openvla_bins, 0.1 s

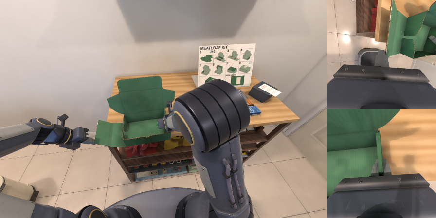R 18 80 739, -10 13 99, 99 -13 12, 9. L -335 158 624, 41 38 83, 87 -44 -24, 0. Base. Head -8 47. Camera 624, 0 -68 -73

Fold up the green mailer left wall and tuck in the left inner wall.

128 128 128 128 128 128 0 137 119 120 128 128 128 0 128 128 128 128 128
